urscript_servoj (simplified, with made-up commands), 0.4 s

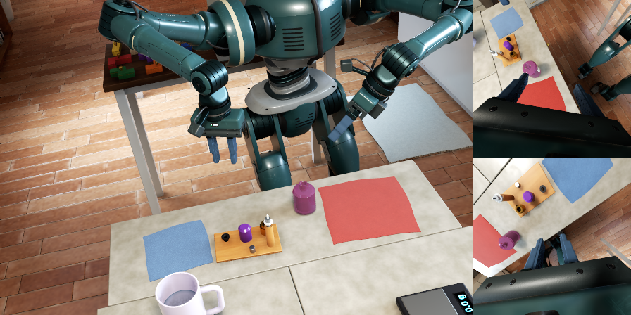R joints -19 119 16 112 -66 75 -116, 388 -379 171, 1 1 -100, -60 -80 -1, 31. L joints 93 13 -88 81 -58 68 -80, 434 -102 172, -27 -55 -79, -65 71 -27, 90. Torso joints 431. Base. Camera 1345 -633 904, -77 23 -60, 37 92 -13
right: servoj([-0.3300, 2.0733, 0.2752, 1.9484, -1.1523, 1.3123, -2.0260])
right: rq_move(183)
left: servoj([1.6197, 0.2333, -1.5434, 1.4090, -1.0153, 1.1921, -1.3991])
left: rq_move(46)
set_torso([0.431])
set_base([0.000, 0.000, 0.0000])

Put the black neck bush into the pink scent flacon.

right: servoj([-0.5380, 2.1305, 0.2952, 1.7912, -1.1414, 1.1829, -1.9137])
left: servoj([1.4855, 0.2928, -1.5424, 1.4431, -0.9850, 0.9773, -1.3105])
set_torso([0.430])
